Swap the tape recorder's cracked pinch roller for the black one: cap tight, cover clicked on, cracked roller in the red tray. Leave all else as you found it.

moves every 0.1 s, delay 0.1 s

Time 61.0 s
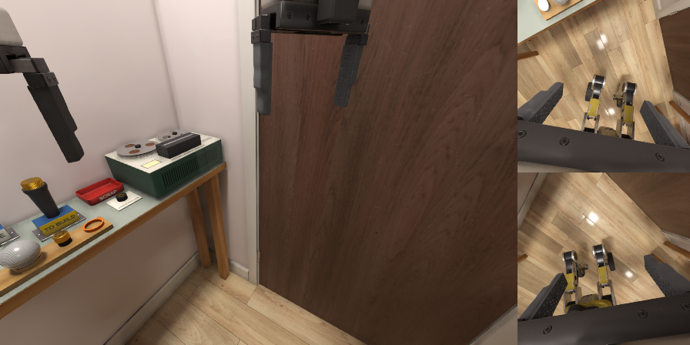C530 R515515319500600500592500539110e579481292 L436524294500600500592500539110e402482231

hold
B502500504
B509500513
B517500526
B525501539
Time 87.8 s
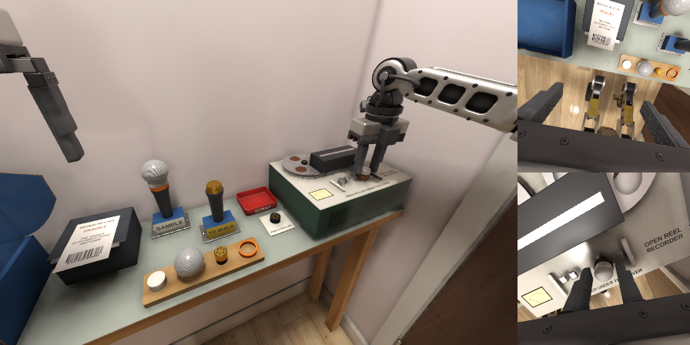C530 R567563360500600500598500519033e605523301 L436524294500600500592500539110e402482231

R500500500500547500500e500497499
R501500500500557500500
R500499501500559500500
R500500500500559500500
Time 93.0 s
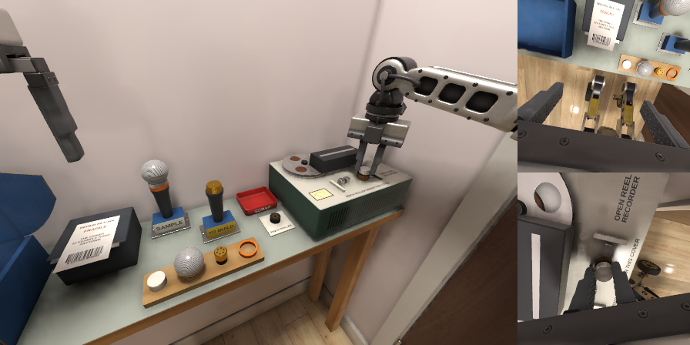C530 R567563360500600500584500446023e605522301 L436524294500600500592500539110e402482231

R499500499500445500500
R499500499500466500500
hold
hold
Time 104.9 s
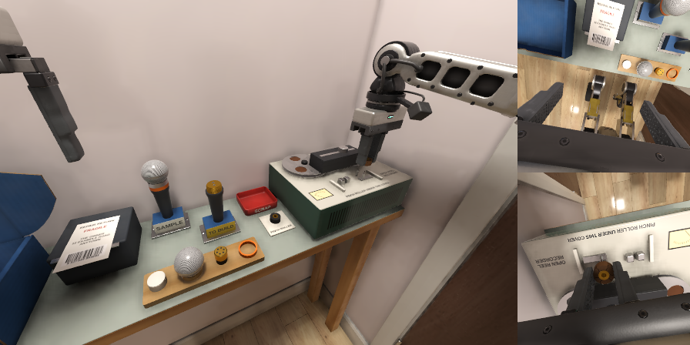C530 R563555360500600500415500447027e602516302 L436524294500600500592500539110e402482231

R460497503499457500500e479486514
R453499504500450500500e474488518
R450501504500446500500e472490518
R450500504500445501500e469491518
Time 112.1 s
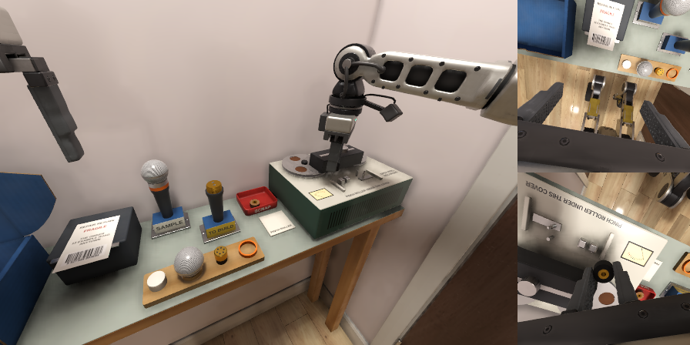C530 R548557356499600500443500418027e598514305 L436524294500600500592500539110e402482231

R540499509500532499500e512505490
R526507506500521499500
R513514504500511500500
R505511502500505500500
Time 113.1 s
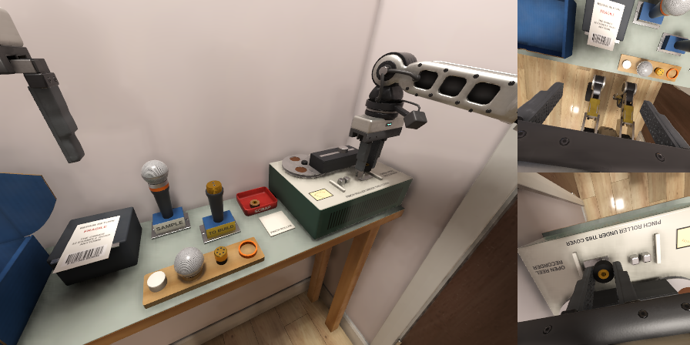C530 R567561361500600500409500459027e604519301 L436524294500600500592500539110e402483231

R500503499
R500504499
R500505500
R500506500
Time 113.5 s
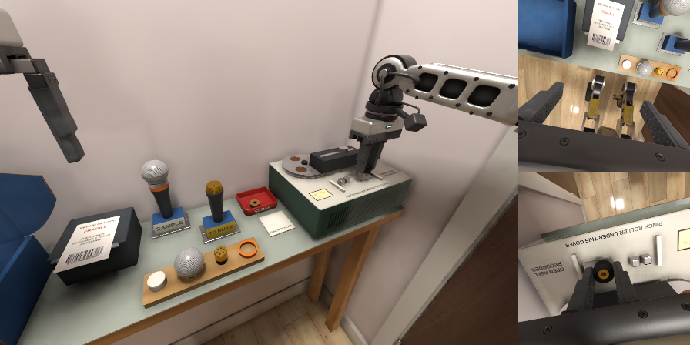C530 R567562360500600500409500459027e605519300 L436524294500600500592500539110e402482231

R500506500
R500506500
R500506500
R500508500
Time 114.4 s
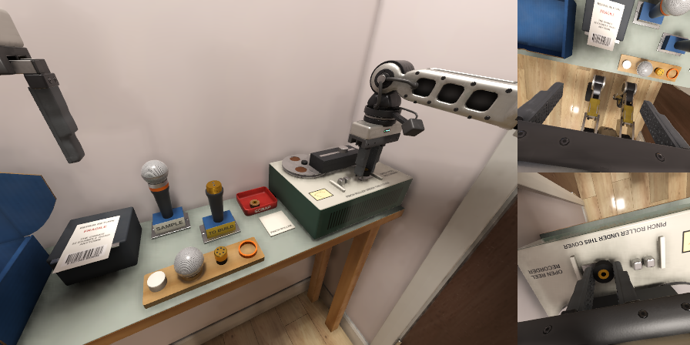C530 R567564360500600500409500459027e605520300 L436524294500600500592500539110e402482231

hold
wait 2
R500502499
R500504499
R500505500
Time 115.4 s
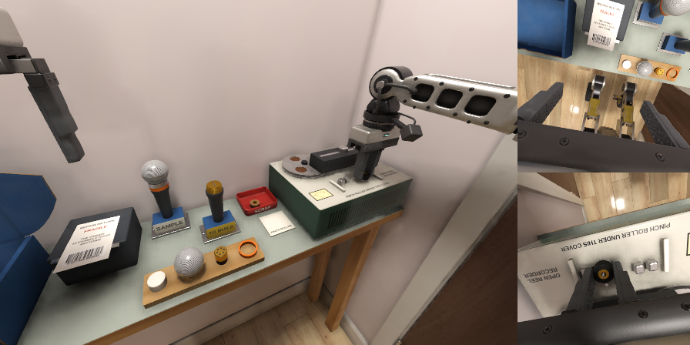C530 R567567360500600500409500459027e605521300 L436524294500600500592500539110e402482231

hold
R500501500500500500513
hold
hold
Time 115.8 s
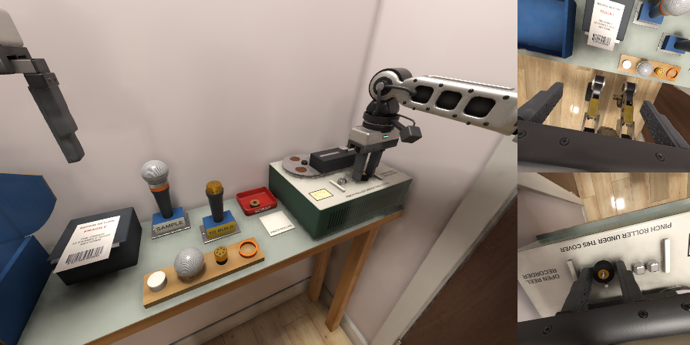C530 R567567360500600500409500459040e605521300 L436524294500600500592500539110e402482231

hold
hold
R500490500
R500476500500499500500
R498470504500490500500
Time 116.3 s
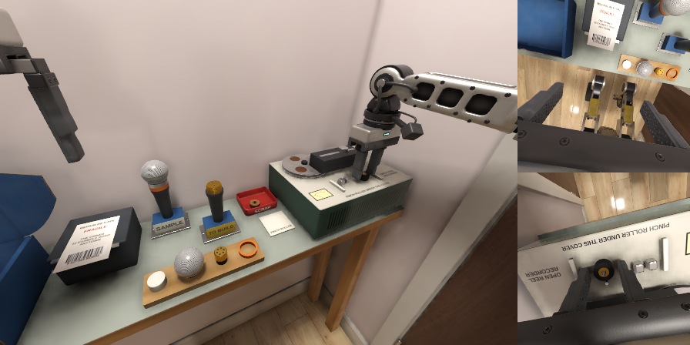C530 R567564360500600500409500458040e605521300 L436524294500600500592500539110e402482231

R495473510500476500500
R492479515500462500500
R490485519500451500500e480486514
R489487522500446500500e477487515
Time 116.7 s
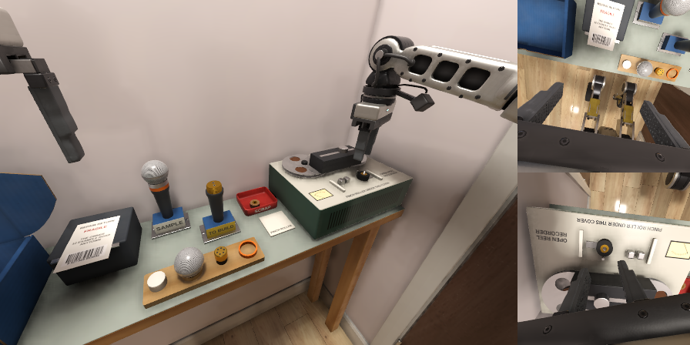C530 R564553367500600500444500417040e598514305 L436524294500600500592500539110e402482231

R488488522500445500503e475489516
R489489521500447500500
R490489519500451500500
R493493513500466500500
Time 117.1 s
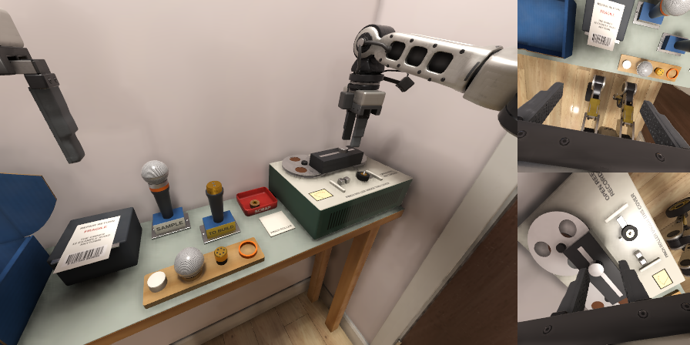C530 R559548375500600499511500401043e589511310 L436524294500600500592500539110e402483231

R497497505500486500500
hold
hold
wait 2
R500509501
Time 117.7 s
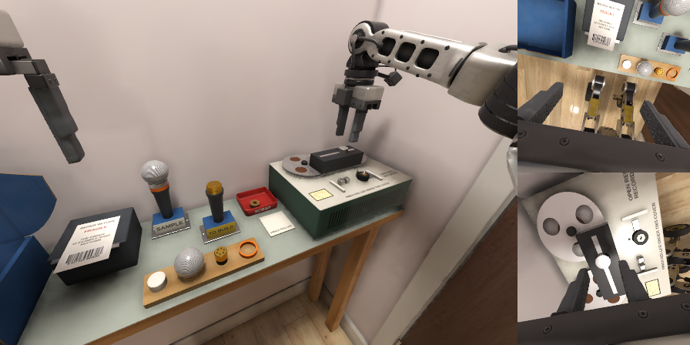C530 R558547377500600499531499405043e585511313 L436524294500600500592500539110e402483231

R500518501501500500500
R500521501
R500519500
R500511500
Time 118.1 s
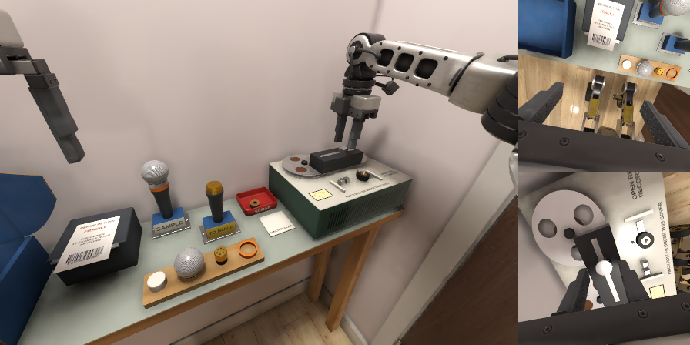C530 R558554377500600500531500405043e587514313 L436524294500600500592500539110e402483231

hold
R500500500
hold
R500500500500500500460
R500500500500500500460
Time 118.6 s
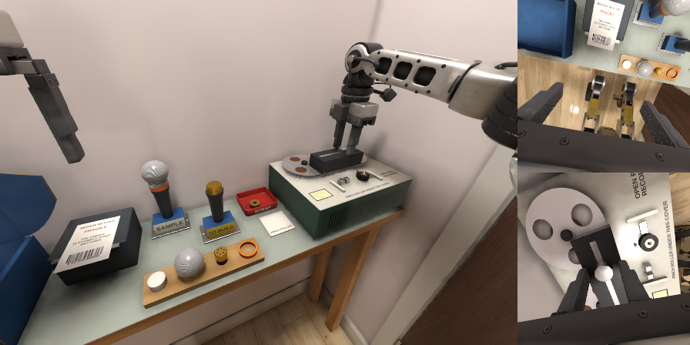C530 R558556377500600500531500405043e588514313 L436524294500600500592500539110e402483231

R500500500500500500476
hold
R500499499500499500500
R500491498500497500500
R502484497500491500500
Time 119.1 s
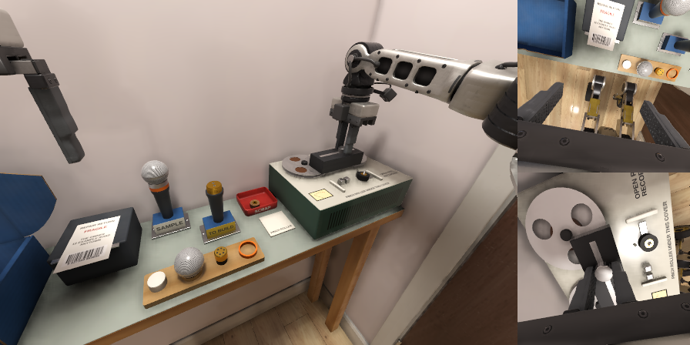C530 R558554377500600500533500406023e588514313 L436524294500600500592500539110e402483231

R505488491500477500500
R508496485500463500500
R510502481499455500500e520504486
R510503480499452500500
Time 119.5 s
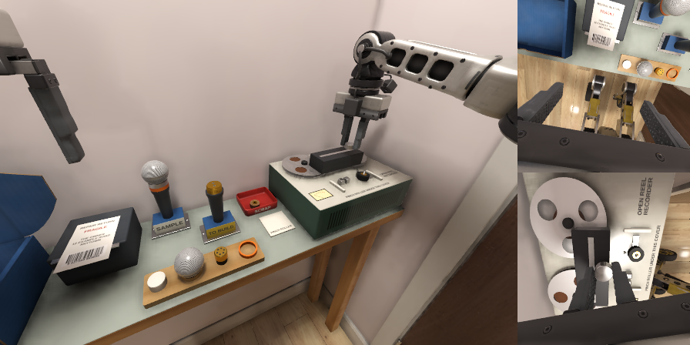C530 R561552372500600500568500427023e591514310 L436524294500600500592500539110e402483231

R510504480500452500500
R510506481500453500500
R510509482499457500500
R508513485499463500500
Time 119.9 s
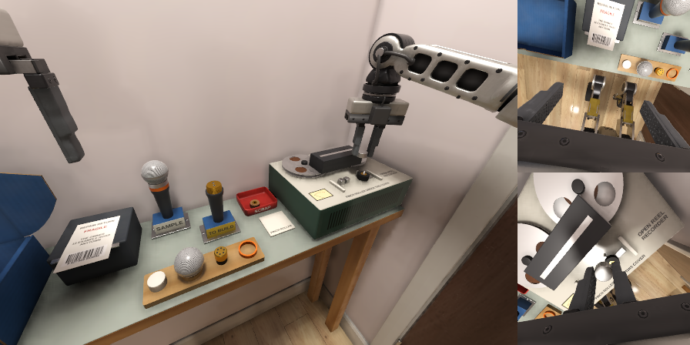C530 R566554363500600500600500498023e602519303 L436524294500600500592500539110e402483231

R504517491500478500500
R501517497500492500500
R500511499
hold
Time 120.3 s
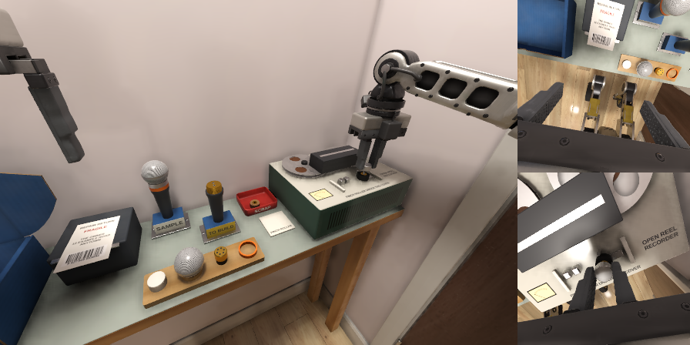C530 R567560360500600500598500518023e605522301 L436524294500600500592500539110e402482231

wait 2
R500500501
R500501501
R500503501
R500504500
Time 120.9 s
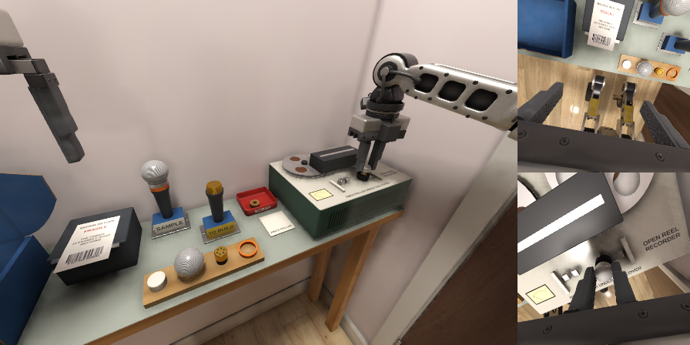C530 R567561360500600500598501518023e605523301 L436524294500600500592500539110e402482231

R501505500
R501505500500504500500
R500504500500525500500e501497498
R500501501500547499500
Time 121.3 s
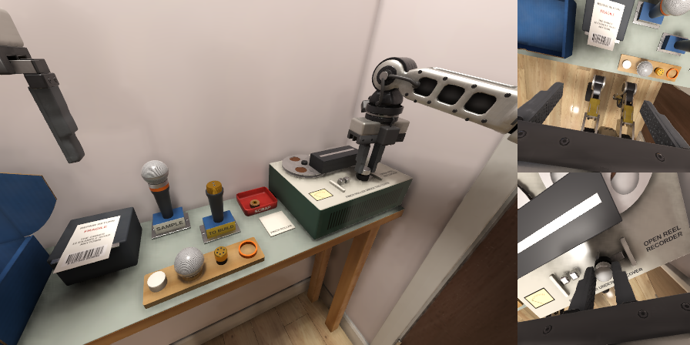C530 R567563360500600500600500502023e605523301 L436524294500600500592500539110e402483231

R500501501500557500500
R500501501500555500500
R500498501500540500500
R500496501501522500500
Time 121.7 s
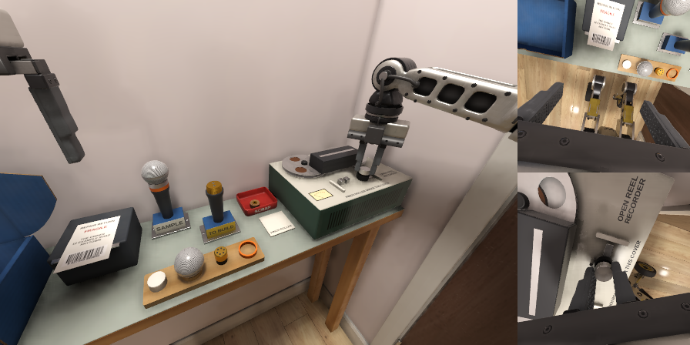C530 R567563360500600499577500437023e605523301 L436524294500600500592500539110e402483231

R500495501501509499500
hold
R500495501501501500500
hold
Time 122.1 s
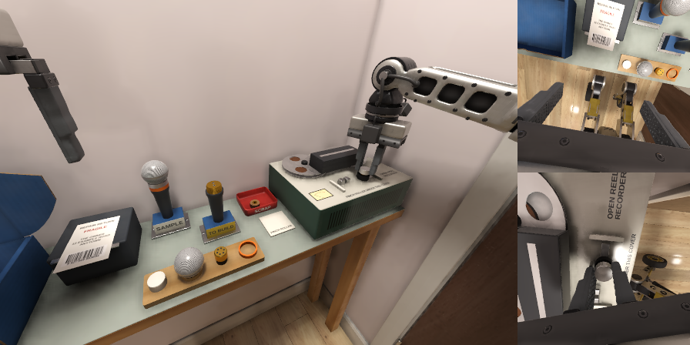C530 R567563360500600499568500427023e605523301 L436524294500600500592500539110e402482231

hold
R500497501501523500500
R500499501501548500500e500496499
R500499501501557500500
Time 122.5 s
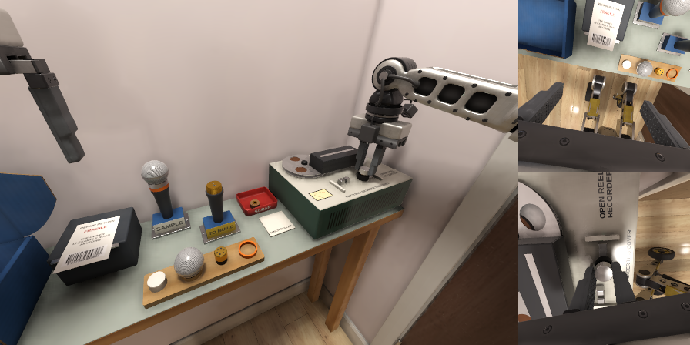C530 R567563360500600500548500412023e605523301 L436524294500600500592500539110e402483231

R500499501501557500500
R500499501501557500500
R500499501501557500500
R500499501501557500500e500497499
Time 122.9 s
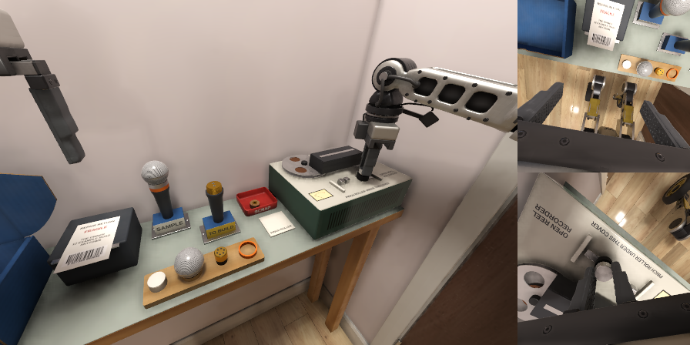C530 R567563360500600499464499407023e605522301 L436525294500600500592500539110e402483231

R500499501501558500500
R500499501501558499500
R500499501500557499500
R500499501501557500500e500497499
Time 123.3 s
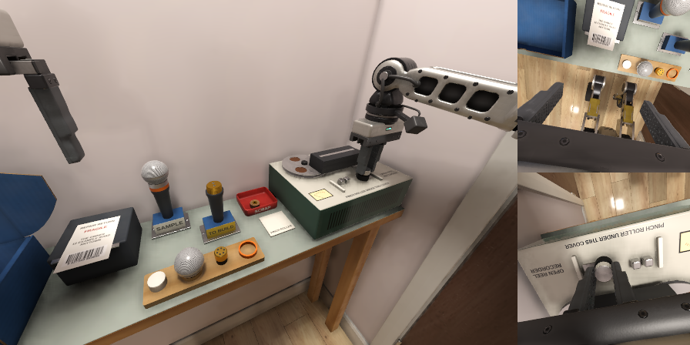C530 R567563360500600499405500468023e605522301 L436524294500600500592500539110e402483231

R500499501501557500500
R500500501500557499500
R500500501500558499500
R500499501501558500500
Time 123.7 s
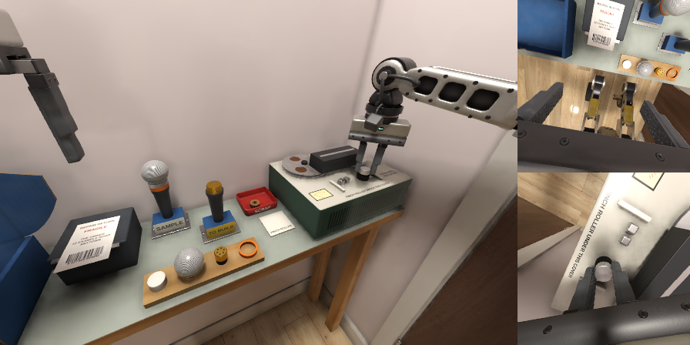C530 R567563360500600499415500552023e605521301 L436524294500600500592500539110e402483231

R500499501501557500500e500496499
R500499501500557500500
R500499501500558500500
R500499501500558500500
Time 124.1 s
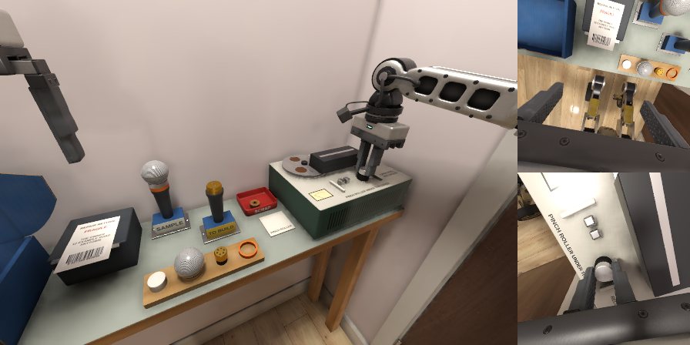C530 R567563360500600500485500599023e605520300 L436524294500600500592500539110e402483231

R500499501500553500500
R500499501500533499500
R500499501500511500511
R500499501501502500500
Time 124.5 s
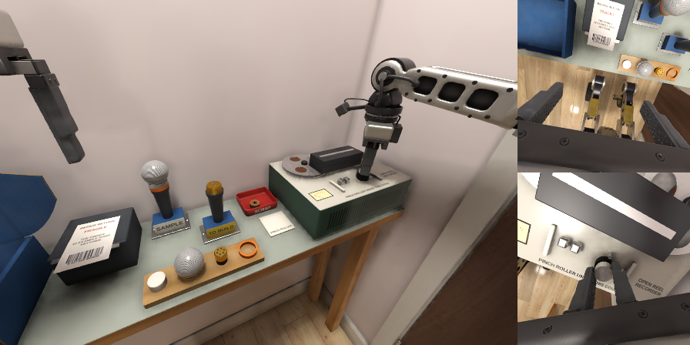C530 R567563360500600500546500589034e605520301 L436524294500600500592500539110e402483231

R500500500
hold
R500501499500495500500e500497499
R500500499499475500500e499497500
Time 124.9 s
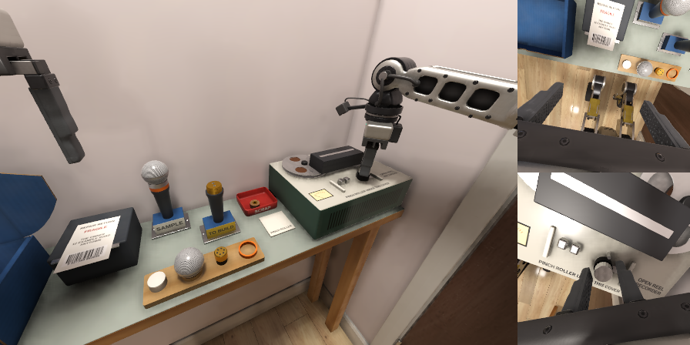C530 R567563360500600500544500590034e605520300 L436525294500600500592500539110e402483231

R500499500500453500500
R500500500500443500500
R501501500500441500500
R500500500500441500500e500499500
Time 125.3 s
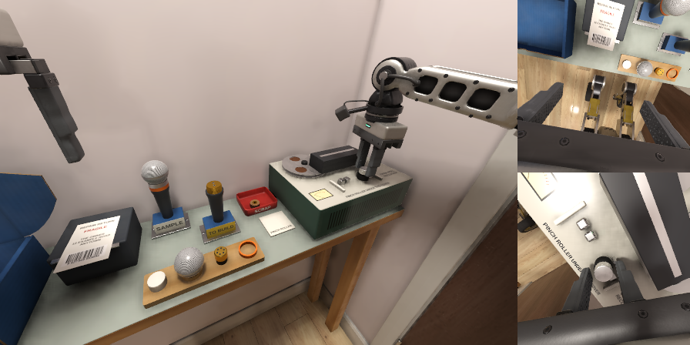C530 R567563360500600500466500594034e605521300 L436524294500600500592500539110e402483231

R500500500500442500500
R500499500500442500500
R500500500500441499500
R500500500500441500500
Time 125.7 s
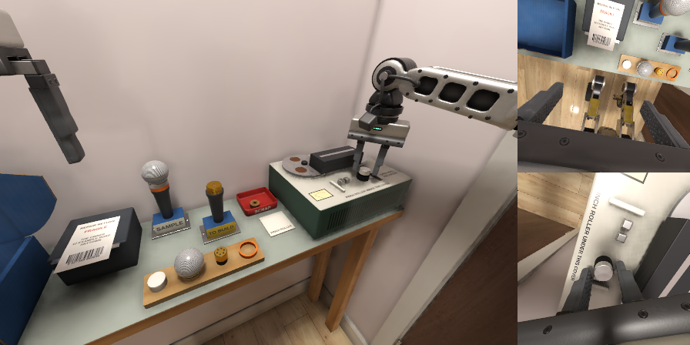C530 R567563360500600500410500543034e605521300 L436525294500600500592500539110e402483231

R500500500500441500500e500500500
R500500500500442500500
R500500500500442500500
R500501500500441500500
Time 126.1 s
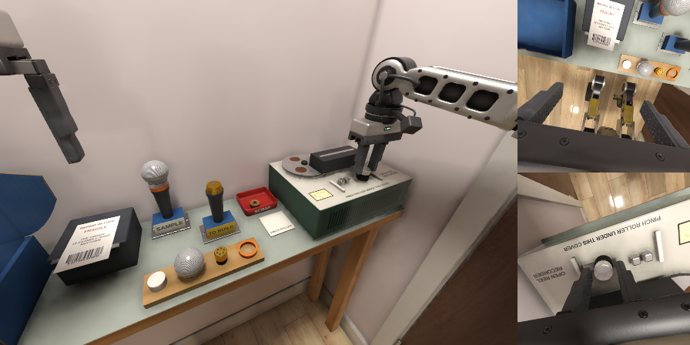C530 R567563360500600500415500447034e605522301 L436524294500600500592500539110e402483231

R500500500500441500500e500497499
R500500500500441500500
R500499500500441500500
R501500500499442500500
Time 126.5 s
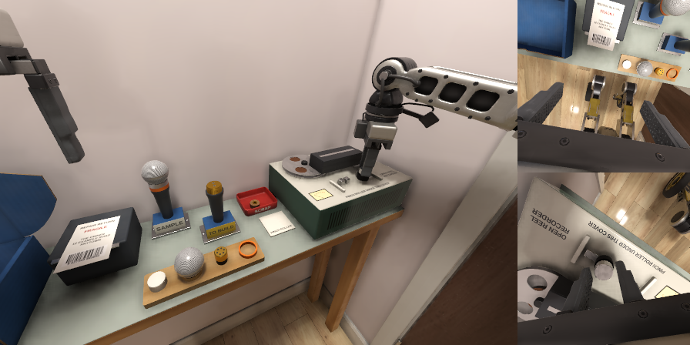C530 R567563360500600500478500403034e605521301 L436524294500600500592500539110e402483231

R500500500500442500500
R500500500500441500500
R500500500500441499500e500498499
R500500500500441500500
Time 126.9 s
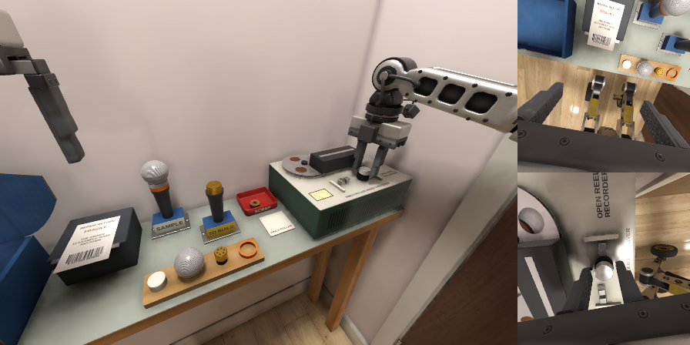C530 R567563360500600500562500421034e605523301 L436524294500600500592500539110e402482231

R500500500500441500500
R500501500500442500500
R500500500500446500500
R500500500500466500500
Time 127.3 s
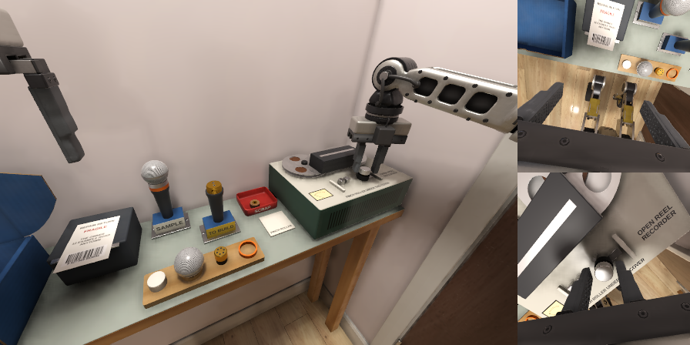C530 R567563360500600500600500498034e605523301 L436524294500600500592500539110e402482231

R500500500500488500466
hold
R500500500
hold
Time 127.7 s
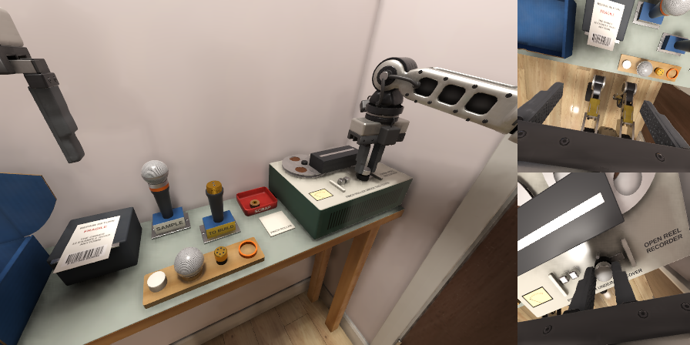C530 R567563360500600500598500518023e605523301 L436524294500600500592500539110e402482231

R500500500500504500500
R500500500500525500500e499495500
R500500500500547500500
R500500500500557500500
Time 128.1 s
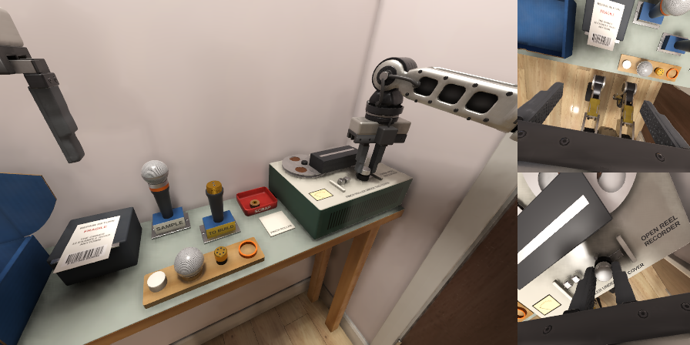C530 R567563360500600500598500481023e605522301 L436524294500600500592500539110e402482231

R500500500500559500500
R500500500500559500500
R500500500500558500500e500497499
R500500500500558500500
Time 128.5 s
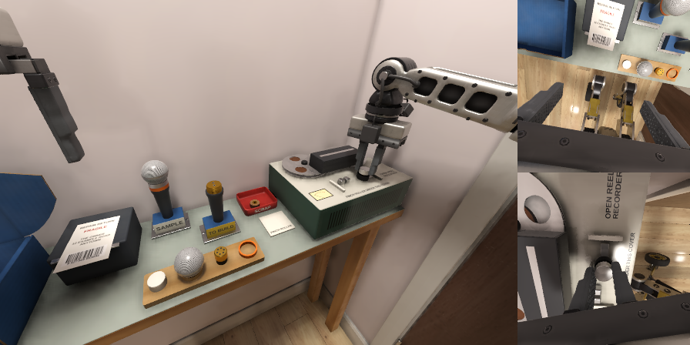C530 R567563360500600500557500418023e605523301 L436524294500600500592500539110e402482231

R500500500500559500500
R499500501500559500500
R499500501501559500500
R500500501501559500500e500497499
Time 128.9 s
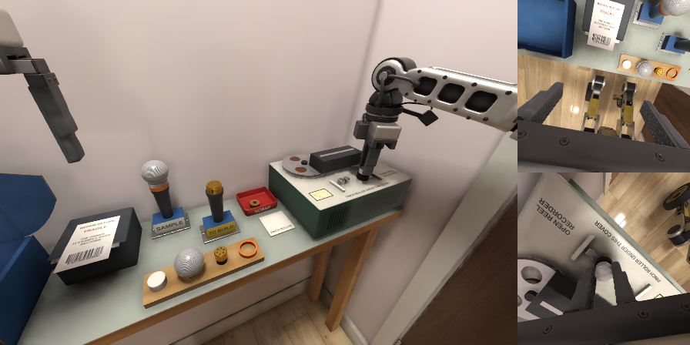C530 R567563360500600499471500404023e605522301 L436524294500600500592500539110e402483231

R500500501501559500500
R500500501501559500500
R500500501501558500500
R500500501500558500500e500496499
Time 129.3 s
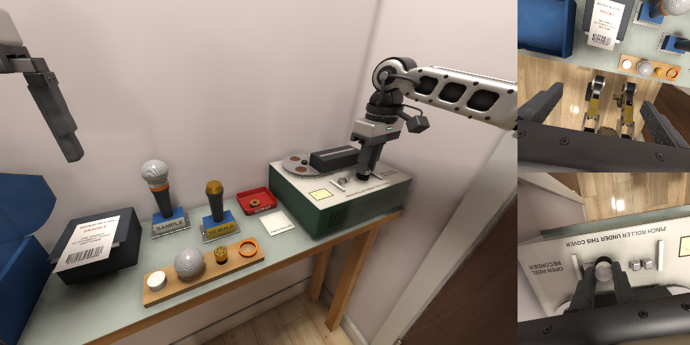C530 R567563360500600500404500473023e605522301 L436524294500600500592500539110e402482231

R500500501500559500500
R500500501501559499500
R500500501501559499500
R500500501500559500500
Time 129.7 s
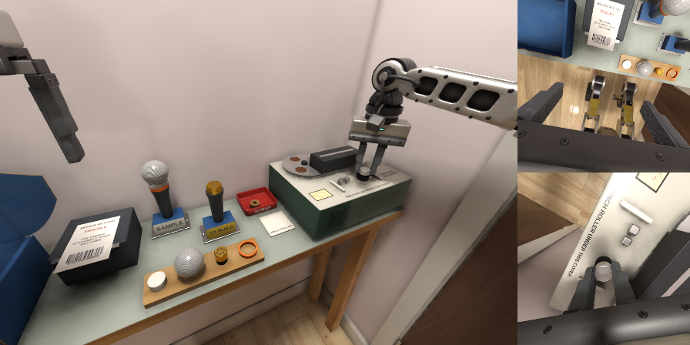C530 R567563360500600500413500549023e605521300 L436524294500600500592500539110e402483231

R500500501500559500500e499497500
R500500501500559500500
R500500501500558500500
R500500501500558500500
